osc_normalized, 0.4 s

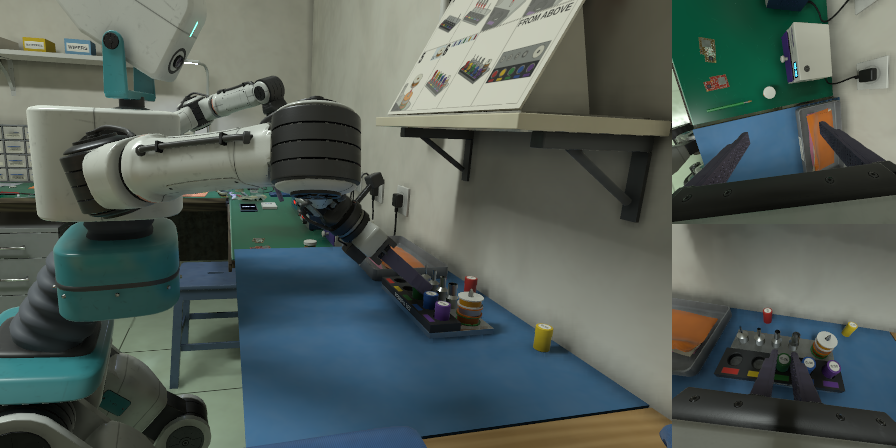R 547 -227 52, 76 -11 -64, -14 -99 0, 24. L 465 222 169, 37 -5 -93, 92 -13 37, 128. Base. Camera 111 -880 326, 37 91 -21, 93 -37 4

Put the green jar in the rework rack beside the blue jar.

[0.002, 0.000, -0.027, 0.000, 0.000, 0.000, 0.71, 0.000, 0.000, 0.000, 0.000, 0.000, 0.000, -1.00, 0.000, 0.000, 0.000]
